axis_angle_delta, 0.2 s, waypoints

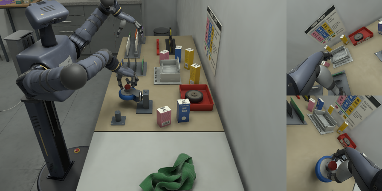R 426 30 119, 0 -1 -100, 82 57 -1, 44, tips 15 17 125, 24 77 126, 7 76 126, -10 40 66, -21 39 60. L 387 269 304, 0 -1 -100, -93 -37 0, 96, tips 15 19 119, 21 -113 120, 4 -113 122, -13 -113 118, -28 -110 98. Base. Camera 776 -1053 801, -20 81 -55, 98 22 -3

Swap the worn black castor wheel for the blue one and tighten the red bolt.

right position: 0.1 -0.1 0.0; rotation: 0.00 0.00 1.00 20.5; gripper: 4.4; thumb: 0.0 0.0 0.0; index: 0.0 0.0 0.0; ring: 0.0 0.0 0.0; little: 0.0 0.0 0.0
left position: 0.0 0.0 0.0; thumb: 0.0 0.0 0.1; index: 0.0 0.0 0.0; middle: 0.0 0.1 0.0; ring: 0.0 0.0 0.0; little: 0.0 0.0 0.0
base: 0.0 0.0 0.0
